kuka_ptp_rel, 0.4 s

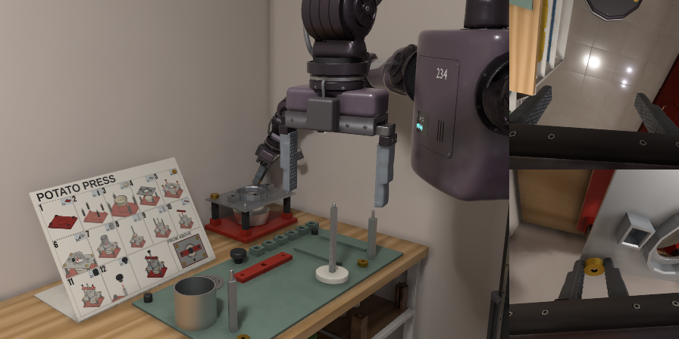R joints 21 87 -53 46 -36 22 88, 361 -804 122, 40 -18 -90, 42 91 0, 26. L joints 167 51 -144 123 -82 41 -165, 377 277 423, 0 0 -100, -78 62 0, 110. Torso joints 865. Base. Camera 531 887 615, -9 -96 -26, -100 10 -1

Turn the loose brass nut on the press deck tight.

R: PTP_REL {A1 3.10, A2 -2.71, A3 5.97, A4 5.55, A5 -11.13, A6 -26.08, A7 33.77}
R: GRIP(19.9)
L: PTP_REL {A1 -0.11, A2 -0.19, A3 0.17, A4 -0.01, A5 0.09, A6 0.10, A7 0.21}
